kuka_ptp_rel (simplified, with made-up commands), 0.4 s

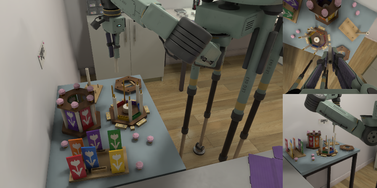R joints -25 116 65 111 57 102 -91, 525 -244 253, 2 2 -100, -8 -100 -2, 10. Torso joints 618. Base. Camera 958 420 617, -53 -61 -59, -76 66 -1

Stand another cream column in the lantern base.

PTP_REL {A1 -5.61, A2 -1.05, A3 -1.04, A4 5.08, A5 -0.37, A6 -1.50, A7 -4.97}
GRIP(0.0)
